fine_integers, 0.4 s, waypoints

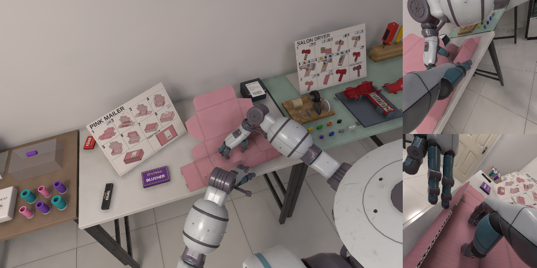R 739 14 883, 8 1 -100, -2 100 1, 62, tips 21 16 153, 29 97 154, 6 100 154. L 529 92 906, -9 6 -99, -77 63 11, 33, tips 73 -128 92, 38 -177 120, 8 -186 130. Base. Camera -27 309 2029, 63 -12 -77, -31 -94 -11
73906,1448,88325,-327,30617,102,6207,2102,1596,15295,2878,9720,15407,576,9968,15417,52902,9196,90590,13203,-27906,-1459,3322,7302,-12784,9188,3761,-17706,11982,834,-18586,13031,0,0,0

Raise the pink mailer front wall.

73893,1257,86741,-415,30655,-226,6469,2154,1619,15303,3221,10495,15550,570,9987,15416,55390,9326,89881,13339,-27831,-1424,3695,7217,-12734,9239,3804,-17757,11915,282,-19402,11977,17,31,-6
